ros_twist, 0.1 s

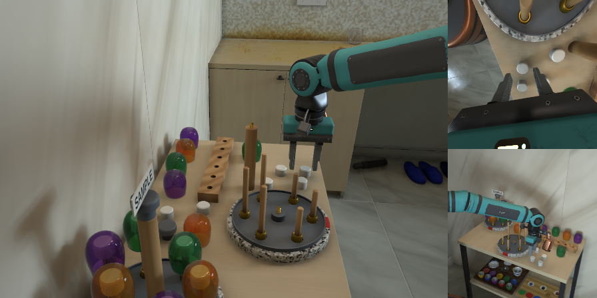R 459 -425 848, 0 1 -100, 100 -6 0, 44. Camera 621 371 1316, 4 -88 -47, -100 -4 0

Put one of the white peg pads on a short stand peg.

twist: {linear: {x: -0.004, y: -0.006, z: -0.045}, angular: {x: 0.00, y: 0.00, z: 0.00}}
gripper: {position: 0.044}
